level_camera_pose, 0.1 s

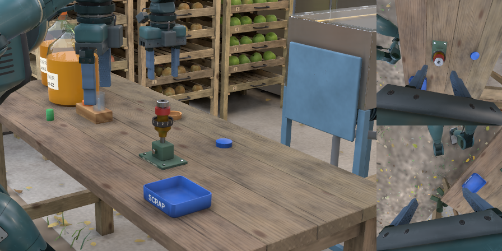R -158 295 1088, 1 100 0, 9 0 100, 110. L -61 383 1570, 0 100 0, 89 0 47, 56. Base. Camera 622, 0 32 95, 100 -1 0
R460574522501600500509500600110 L485596643500600500589500547056 B500500500

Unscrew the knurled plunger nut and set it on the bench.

L485601643500600500593500538054
